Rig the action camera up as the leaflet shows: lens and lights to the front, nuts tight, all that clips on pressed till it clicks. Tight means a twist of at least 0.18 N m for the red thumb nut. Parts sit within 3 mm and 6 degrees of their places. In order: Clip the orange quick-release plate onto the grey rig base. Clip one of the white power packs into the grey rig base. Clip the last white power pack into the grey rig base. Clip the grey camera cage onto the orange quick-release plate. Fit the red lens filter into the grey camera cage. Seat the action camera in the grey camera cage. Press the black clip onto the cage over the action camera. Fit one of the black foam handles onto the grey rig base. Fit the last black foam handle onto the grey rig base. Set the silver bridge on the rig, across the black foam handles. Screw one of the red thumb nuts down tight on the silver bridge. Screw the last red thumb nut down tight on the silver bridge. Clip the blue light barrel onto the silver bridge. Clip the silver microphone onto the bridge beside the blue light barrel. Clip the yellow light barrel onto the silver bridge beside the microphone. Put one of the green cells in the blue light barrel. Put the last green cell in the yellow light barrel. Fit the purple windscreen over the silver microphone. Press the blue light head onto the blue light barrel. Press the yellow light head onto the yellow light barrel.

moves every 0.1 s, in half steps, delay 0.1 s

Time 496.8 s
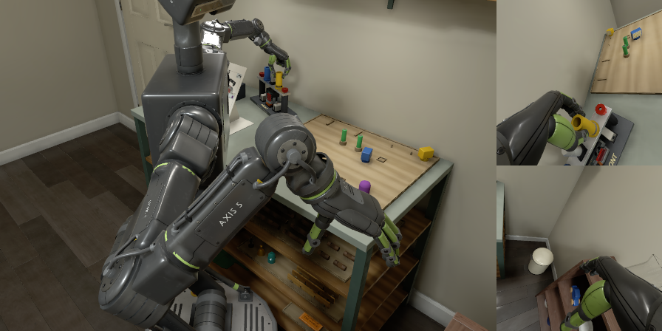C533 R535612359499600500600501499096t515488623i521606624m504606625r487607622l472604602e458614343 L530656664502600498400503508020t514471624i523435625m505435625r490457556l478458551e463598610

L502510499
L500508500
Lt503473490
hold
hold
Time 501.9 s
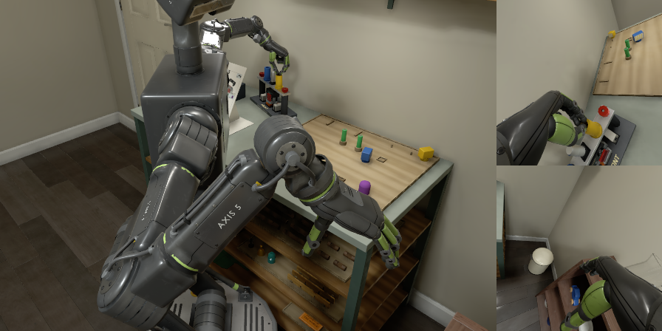C533 R535612359499600500600501499096t515488623i521606624m504606625r487607622l472604602e458614343 L530653664504600498400504507000t515460623i523445624m506444624r490460566l478461559e464598610

L500520500t500508503i501493503m501496503
L500520500t500509503m501496503
Lt500510503i502493503m501495503
Lt500511503i502492502
L500516500t500512503i502491502m500494503
L503486498t500513503i502490502
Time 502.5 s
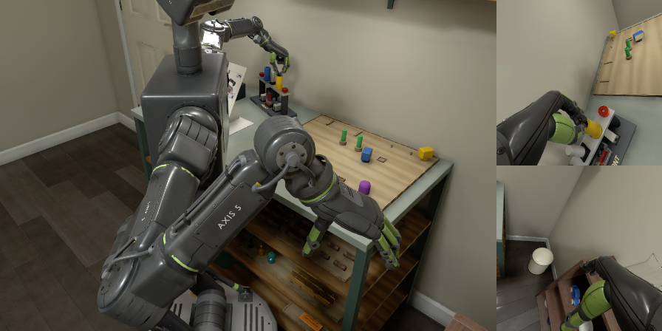C533 R535612359499600500600501499096t515488623i521606624m504606625r487607622l472604602e458614343 L530653664505600498400505507000t515459623i523445625m506444624r490460566l478461559e464598610

L511456488t500520503i502485502m500488503
L534460457t500518500i500486500m500486500
L559488421501500502500t500507498i499493498m500491498
L571514403t500500498i499499498m500497498
L576528400501500502500i499502499
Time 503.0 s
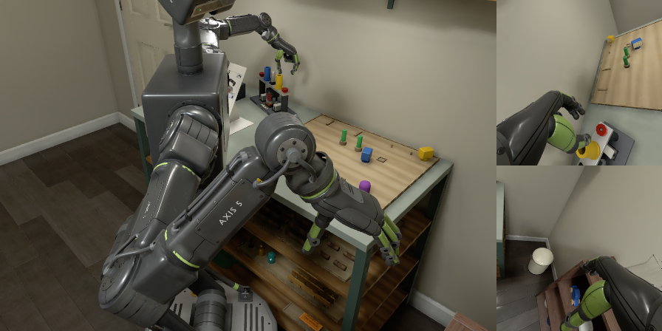C533 R535612359499600500600501499096t515488623i521606624m504606625r487607622l472604602e458614343 L539648653502600498400502508036t515479625i524428626m506429626r490460566l478461559e459596609

L575536401
L577536402501500502500
L577536402
L576536400
L574536399500500500500
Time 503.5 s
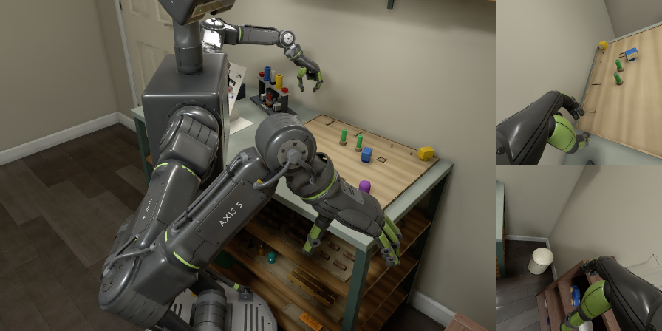C533 R535612359499600500600501499096t515488623i521606624m504606625r487607622l472604602e458614343 L560658626500600499400500508032t515477624i524430625m506429625r490460566l478461559e464596610

L575536401501500502500
L575536401
L575536401
L572534405500500500500
L566534413501500502500
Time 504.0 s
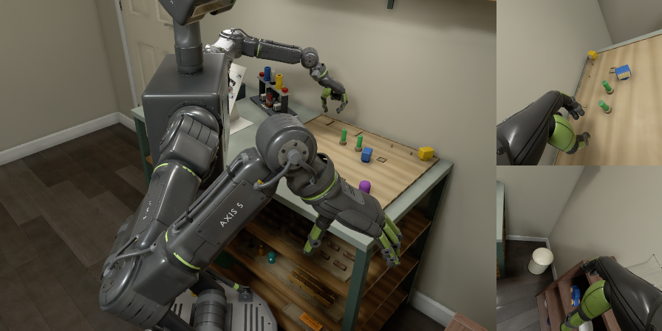C533 R535612359499600500600501499096t515488623i521606624m504606625r487607622l472604602e458614343 L580669598499600499400499508032t515477624i524430625m506429625r490460566l478461559e481605609

L544536439
L520534468
L505522490
hold
hold
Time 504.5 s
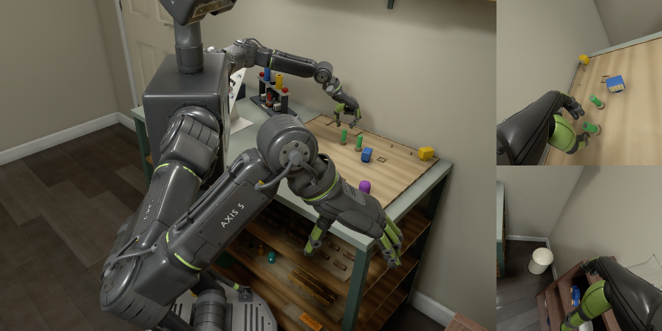C533 R535612359499600500600501499096t515488623i521606624m504606625r487607622l472604602e458614343 L589677587498600500400498508032t515477624i524430625m506429625r490460566l478461559e493613605

hold
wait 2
L497498502
hold
L497496502
hold
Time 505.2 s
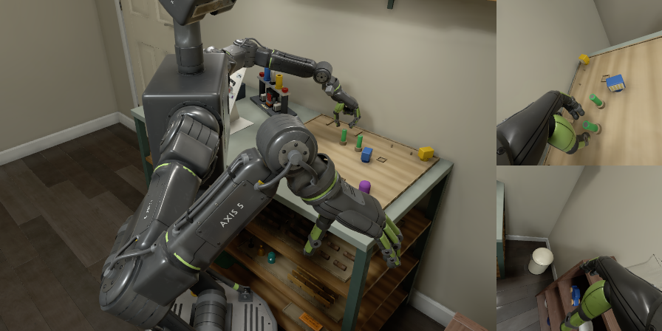C533 R535612359499600500600501499096t515488623i521606624m504606625r487607622l472604602e458614343 L588677587498600500400498508032t515477624i524430625m506429625r490460566l478461559e492612605

hold
hold
L502510499499500498500e504496500
L504522500498500497500
L503526501
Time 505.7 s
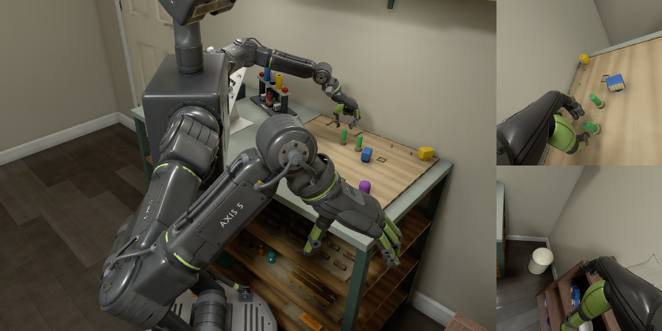C533 R535612359499600500600501499096t515488623i521606624m504606625r487607622l472604602e458614343 L589678587499600499400499508032t515477624i524430625m506430625r490460566l478461559e493612605

L500524500t500496500i500504500m500505500
L499512498
Lt500496500i500504500m500505500
Lt500496500i500504500m500505500
L498498501i500504500m500505500
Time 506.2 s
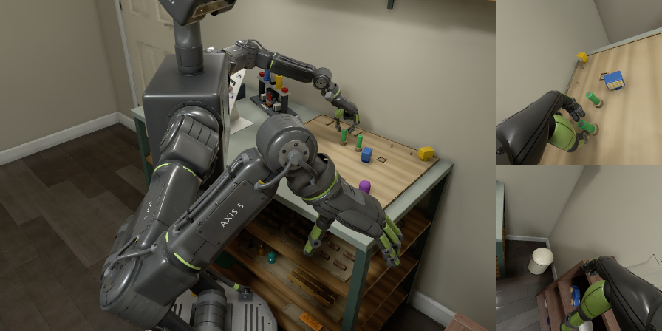C533 R535612359499600500600501499096t515488623i521606624m504606625r487607622l472604602e458614343 L589682587499600499400499508023t515473624i524434625m506435625r490460566l478461559e494613605

Lt500496500i500504500m500505500
Lt500496500i500504500m500505500
Li500504500m500505500
Lt500499500i500504500m500501500
Li500499500m500501499
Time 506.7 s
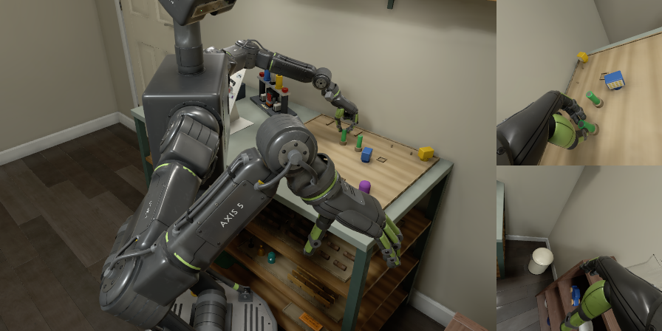C533 R535612359499600500600501499096t515488623i521606624m504606625r487607622l472604602e458614343 L589682587499600499400499508013t515469624i524440625m506441626r490460566l478461559e494613605

Lt500493498i500501499m500503498r500500499
Lt501488496i499503498m500506497r500500497l501500497
L498494501t500490497i499504499
L497470502r500500497
L492444510500498500500r500500497l501500498
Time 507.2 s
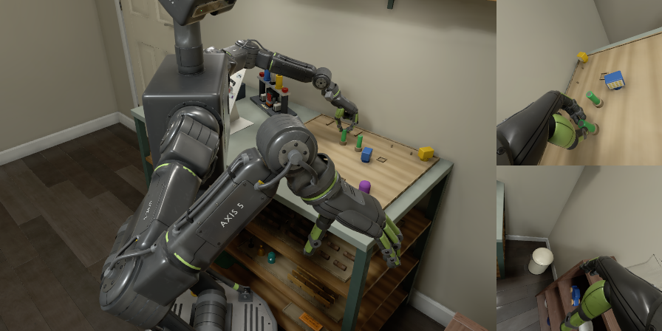C533 R535612359499600500600501499096t515488623i521606624m504606625r487607622l472604602e458614343 L589680588499600499400499508011t516467624i523440625m507441625r490460563l479461557e493613605

L472434541500488500500t500492498r500500497l500500498
L449436572500478500500r500500497l500500498
L434440591499472498500r500500497l500500498
L430444599500470500500
L428446600500470500500m499505498r500499498l500499498
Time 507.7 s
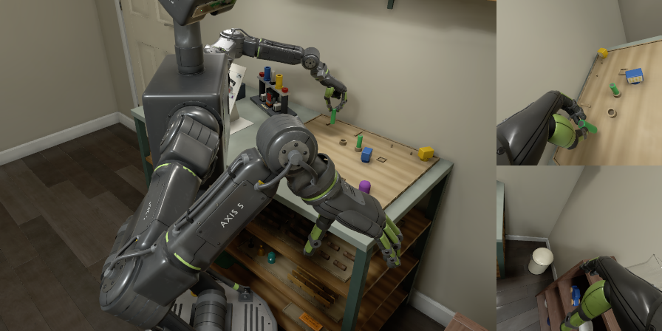C533 R535612359499600500600501499096t515488623i521606624m504606625r487607622l472604602e458614343 L576664607500600499401500488011t516467624i523441625m507442625r491460559l479461554e477603609

L430446599500472500500
L431448598500472500500
L431446600500470500500r499499499l500499499
L430446599501470502500e450486496
L430446599501470502500e459492495
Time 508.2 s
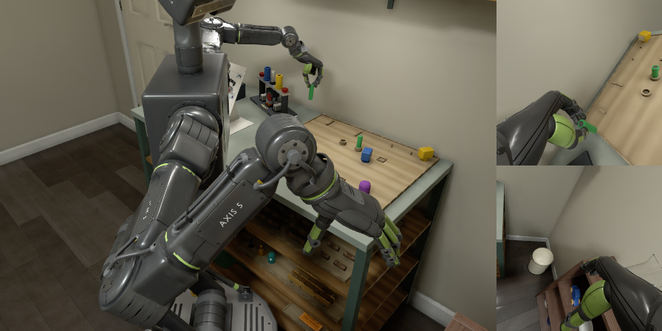C533 R535612359499600500600501499096t515488623i521606624m504606625r487607622l472604602e458614343 L559651631501600499407500463011t516467624i523441625m506442625r490459557l478459552e463596609

L431450598500472500500i500504498r500499499l500499499
L431448600500472500500
L431446598500472500500
L430448596501470502500
L431448598501470502500
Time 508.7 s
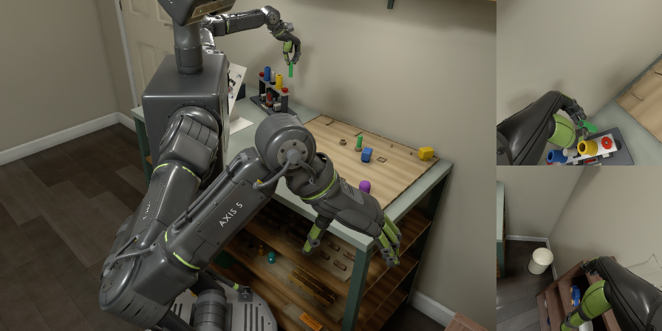C533 R535612359499600500600501499096t515488623i521606624m504606625r487607622l472604602e458614343 L539637659501600499420500440010t516467624i524441624m506442625r490458556l478458551e454593608

L431448598500470500500t499491497i499504499m500505498r500499500
L433448596500470500500t500489497m500506498
L435458593501472502500t500488496i499505498m500507497
L451498569501480502500
L468536546501486502500i499506498
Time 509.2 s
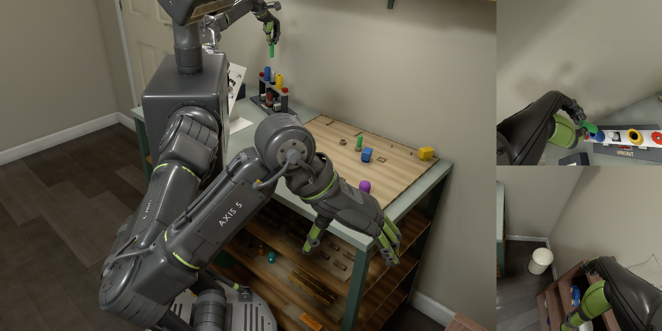C533 R535612359499600500600501499096t515488623i521606624m504606625r487607622l472604602e458615343 L521625685501600498439499420010t515467624i524441624m506442625r490457556l478458551e460594609

L486552523
L497548507
L500526500
L501508497t500490497i499504499m500506498
Lt500491498
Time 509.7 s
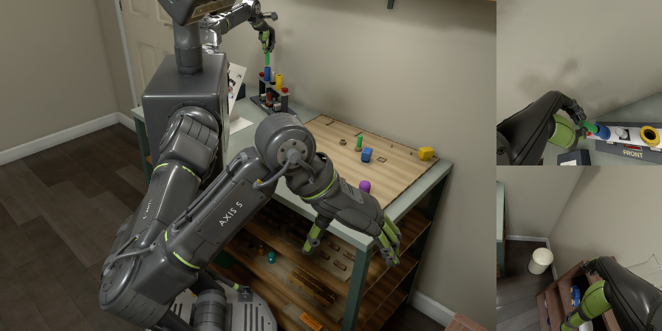C533 R535612359499600500600501499096t515488623i521606624m504606625r487607622l472604602e458615343 L518636690501600499443499418010t515467624i524441624m506442625r490457556l478458551e461595609

Lt500492498m500505498
Li499504499
Lm499505498
L503496498
hold
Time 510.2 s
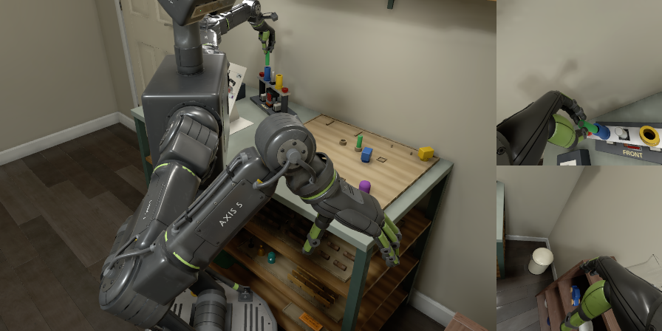C533 R535612359499600500600501499096t515488623i521606624m504606625r487607622l472604602e458614343 L518636690501600499443499418011t515467624i524441625m506442626r490457556l478458551e461595609

hold
hold
L502502496504500500500
L502508496506500498500
L500512496
L501510497
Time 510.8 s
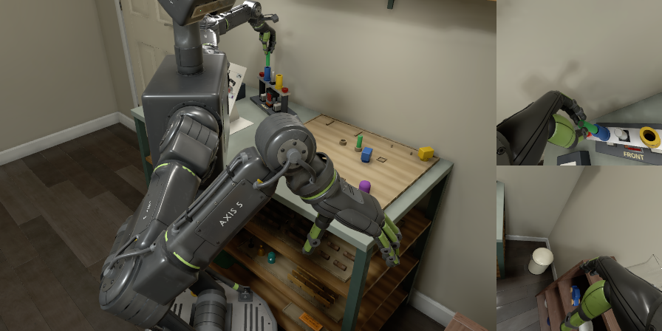C533 R535612359499600500600501499096t515488623i521606624m504606625r487607622l472604602e458614343 L519637689501600501443502418010t515467624i524441625m506442626r490457556l478458551e459594609

L502510499
L502508499
L501504497
L501504497t500490497m500506497
Lt501489497i499505498
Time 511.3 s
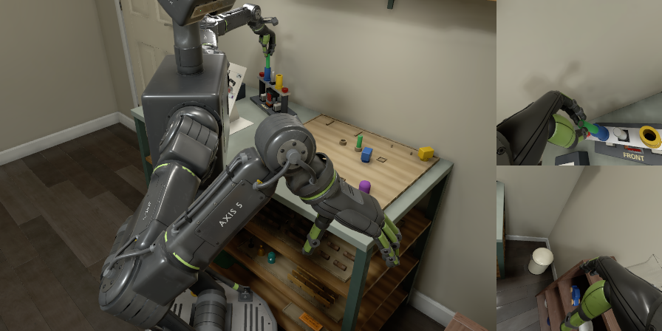C533 R535612359499600500600501499096t515488623i521606624m504606625r487607622l472604602e458614343 L519640689501600502443502418010t515467624i524441625m506442626r490457556l478458551e458594609

Lt501488496i499506498m500507497
L503500501
L503486501
L502474503
L501478502t500492498i499504499m500505498
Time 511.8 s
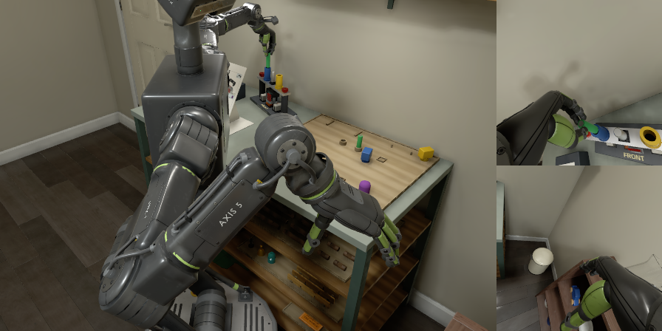C533 R535612359499600500600501499096t515488623i521606624m504606625r487607622l472604602e458615343 L519638690501600501443502418010t516467624i524441625m506442625r490457556l478458551e459595609

hold
hold
hold
L499502498504498500500
L497508495506500498500
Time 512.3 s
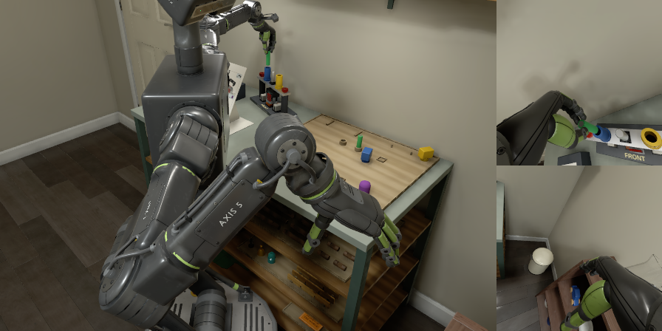C533 R535612359499600500600501499096t515488623i521606624m504606625r487607622l472604602e458615343 L519636690501600502443502418011t515467624i524441625m507442625r490457556l478458551e460595609

L498510494
L500508496502500499500
L501510497
L502508499
L502504499
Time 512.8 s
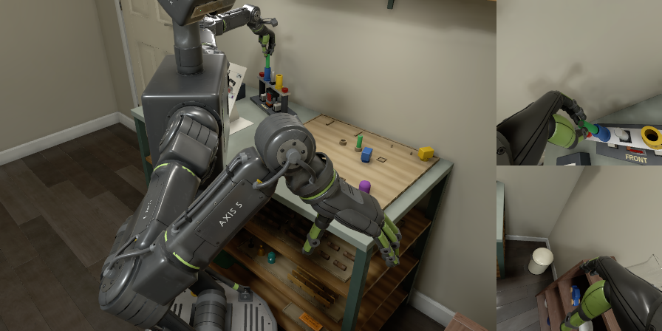C533 R535612359499600500600501499096t515488623i521606624m504606625r487607622l472604602e458614343 L518640689502600505443505418010t515467624i524441625m507442625r490457556l478458551e456594608

L502504499t501490497
Lt501489496i499505498m499506497
Lt501487496i499506498m499507497
L502500499
L503486501
